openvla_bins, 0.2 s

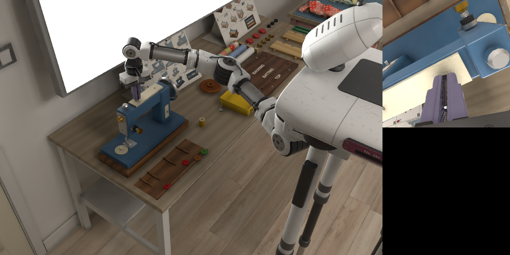R -223 -128 1626, -1 74 67, -79 40 -46, 5. Base. Camera 1266, 0 -75 -66

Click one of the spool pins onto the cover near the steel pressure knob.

128 128 128 128 128 128 0 128 128 128
